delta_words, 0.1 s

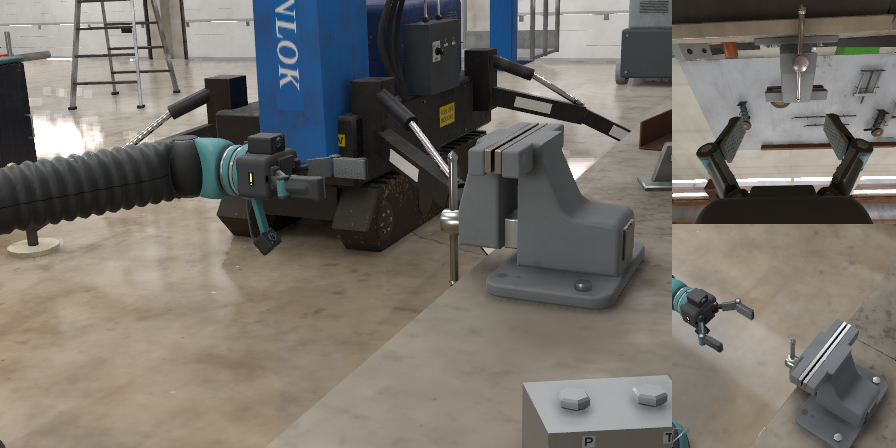R 1 232 1012, 88 0 -48, 48 1 88, 96. Camera 1198, -1 27 96, 100 5 0

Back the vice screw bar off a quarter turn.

done
